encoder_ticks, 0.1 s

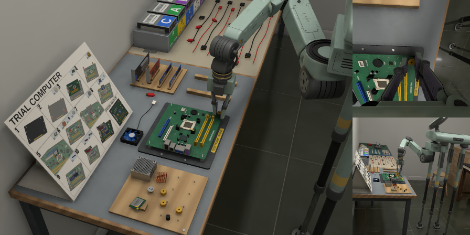R joints 67 111 -83 140 -71 79 161, 526 33 39, -1 0 -100, -100 -3 1, 17. Torso joints 601. Base. Camera 302 1089 936, 26 -71 -65, -94 -33 -1
2813,3308,1108,3643,1243,2946,3877,17,601,0,0,2048

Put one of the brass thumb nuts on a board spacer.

2812,3309,1108,3642,1244,2946,3874,30,601,0,0,2048
